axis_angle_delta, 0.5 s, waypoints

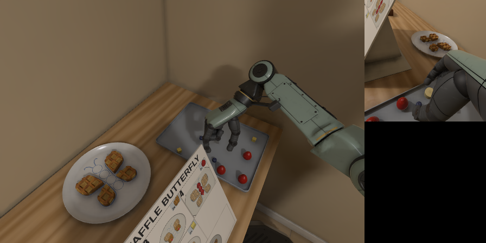R 441 99 88, -33 16 -93, 43 90 0, 33, tips 19 20 148, 20 92 150, 8 53 89, -13 48 79. Base. Camera 217 390 593, 57 -36 -74, -52 -85 2

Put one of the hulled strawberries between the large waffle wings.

position: -0.4 -0.8 -0.6; rotation: -0.12 0.43 -0.89 1.1; gripper: 3.3; thumb: 0.0 0.1 0.0; index: 0.0 -0.1 0.0; middle: 0.0 0.0 0.0; ring: 0.0 0.0 0.0
